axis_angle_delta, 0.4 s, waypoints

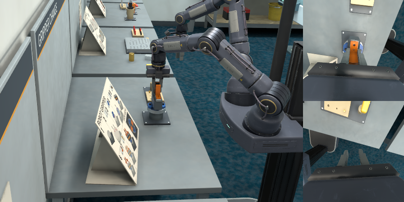R 317 -499 205, 0 0 -100, 36 -93 0, 32. L 484 -174 150, 0 0 -100, -100 0 0, 21. Base. Camera 734 1535 921, -12 -89 -43, -99 11 5

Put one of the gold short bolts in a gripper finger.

right position: 0.0 0.0 0.0
left position: 0.0 0.0 0.0; rotation: -0.98 -0.08 -0.16 0.1; gripper: 3.2
base: 0.0 0.0 0.0
